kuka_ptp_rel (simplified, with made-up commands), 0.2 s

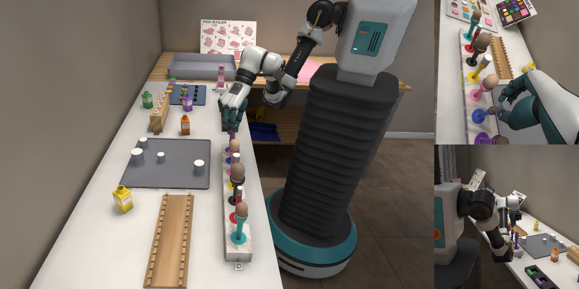R joints 21 14 117 8 -99 12, 493 -296 184, 2 0 -100, 99 -13 2, 11, tips 16 34 124, 24 59 125, 7 60 126, -10 42 56, -22 41 51. Torso joints 375. Base. Camera 1169 5 620, -72 -39 -57, -49 87 3

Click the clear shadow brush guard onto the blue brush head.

PTP_REL {A1 -1.18, A2 -0.46, A3 -0.30, A4 -0.84, A5 1.68, A6 -0.34}
GRIP(0.0)
